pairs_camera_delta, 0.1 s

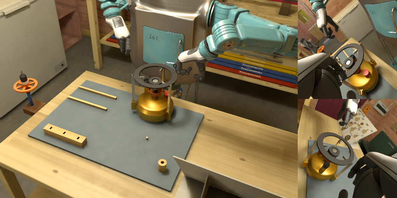R -96 -185 1109, 3 75 66, 38 60 -70, 18, tips 17 24 107, 17 70 108, 7 43 74. L 138 -74 985, 3 74 67, 90 28 -35, 18, tips 17 -24 106, 17 -70 108, 6 -43 74. Base. Camera 792, 1 -77 -64

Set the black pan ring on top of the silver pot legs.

R: position x=-39 y=-7 z=+8 rotation rx=-1.4 ry=-9.4 rz=-5.1 grip=+1 thumb thumb_x=+0 thumb_y=+0 thumb_z=+0 index index_x=+0 index_y=-1 index_z=+0 middle middle_x=+0 middle_y=+0 middle_z=+0 | L: position x=+40 y=+0 z=-1 rotation rx=-1.3 ry=-13.2 rz=-9.1 grip=-1 thumb thumb_x=+0 thumb_y=+0 thumb_z=+1 index index_x=+0 index_y=+1 index_z=-1 middle middle_x=+0 middle_y=+0 middle_z=+0 | base forward=+0 left=+0 turn_left=+0.0
